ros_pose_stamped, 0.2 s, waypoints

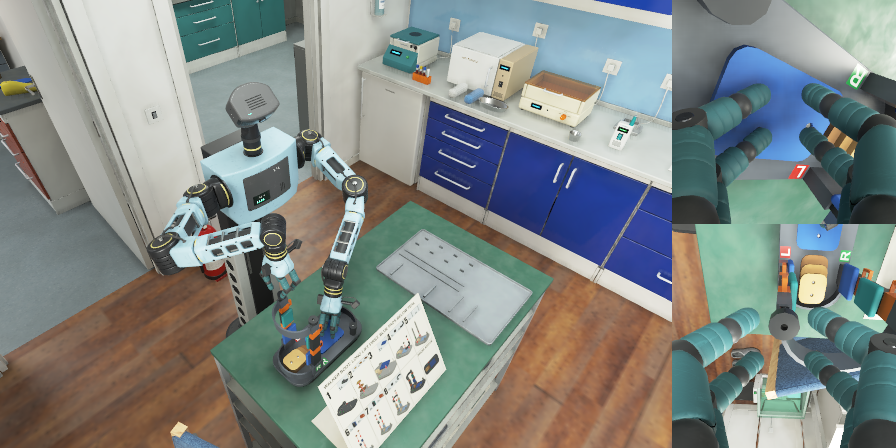R 465 -243 329, 1 0 -100, 100 9 1, 32, tips 19 -24 131, 19 24 131, -19 24 131, -19 -24 131. L 536 -125 58, 23 -39 -89, 46 -76 45, 20, tips 19 20 132, 19 -17 130, -19 -17 130, -19 20 131. Base. Camera 1158 -712 1314, -52 53 -67, 71 70 -1
right_pose: {position: {x: 0.4653, y: -0.2425, z: 0.3294}, orientation: {x: 0.675, y: 0.738, z: 0.002, w: 0.002}}
right_gripper: {position: 0.0322}
right_thumb: {thumb_x: 0.0186, thumb_y: -0.0243, thumb_z: 0.1309}
right_index: {index_x: 0.0186, index_y: 0.0241, index_z: 0.1310}
right_middle: {middle_x: -0.0186, middle_y: 0.0237, middle_z: 0.1308}
right_ring: {ring_x: -0.0186, ring_y: -0.0238, ring_z: 0.1308}
left_pose: {position: {x: 0.5364, y: -0.1250, z: 0.0585}, orientation: {x: 0.937, y: 0.261, z: 0.063, w: 0.224}}
left_gripper: {position: 0.0203}
left_thumb: {thumb_x: 0.0185, thumb_y: 0.0197, thumb_z: 0.1315}
left_index: {index_x: 0.0186, index_y: -0.0169, index_z: 0.1301}
left_middle: {middle_x: -0.0186, middle_y: -0.0169, middle_z: 0.1300}
left_ring: {ring_x: -0.0186, ring_y: 0.0201, ring_z: 0.1312}
base: {forward: 0.0000, left: 0.0000, turn_left: 0.000}

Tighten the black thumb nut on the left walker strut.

right_pose: {position: {x: 0.4662, y: -0.2432, z: 0.3267}, orientation: {x: 0.638, y: 0.770, z: 0.000, w: 0.001}}
right_gripper: {position: 0.0224}
right_thumb: {thumb_x: 0.0186, thumb_y: -0.0193, thumb_z: 0.1309}
right_index: {index_x: 0.0186, index_y: 0.0192, index_z: 0.1310}
right_middle: {middle_x: -0.0186, middle_y: 0.0197, middle_z: 0.1308}
right_ring: {ring_x: -0.0186, ring_y: -0.0198, ring_z: 0.1308}
left_pose: {position: {x: 0.5368, y: -0.1259, z: 0.0548}, orientation: {x: 0.937, y: 0.261, z: 0.063, w: 0.225}}
left_gripper: {position: 0.0270}
left_index: {index_x: 0.0186, index_y: -0.0243, index_z: 0.1321}
left_middle: {middle_x: -0.0186, middle_y: -0.0244, middle_z: 0.1320}
left_ring: {ring_x: -0.0186, ring_y: 0.0200, ring_z: 0.1314}
base: {forward: 0.0001, left: 0.0000, turn_left: 0.000}
